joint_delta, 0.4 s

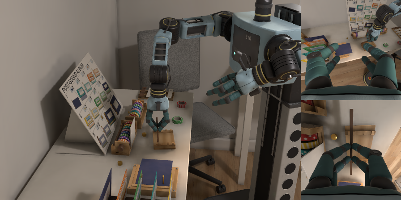R joints 90 6 -108 75 -86 73 85, 487 22 58, 2 0 -100, -96 29 -2, 0, tips 18 -7 131, 19 9 131, -19 9 131, -19 -8 131. L joints 62 126 -59 132 150 -39 38, 401 330 317, 65 -54 -53, -64 -77 0, 56, tips 19 36 131, 19 -36 131, -19 -36 131, -19 36 131. Torso joints 683. Base. Camera 942 1350 814, -28 -87 -42, -95 31 0

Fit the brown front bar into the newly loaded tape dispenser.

R601696442757430479611501t500515492i500479488m500479488r500521488 L500500500500500500500501t500500500i500500499m500500500r500500500 B500500500
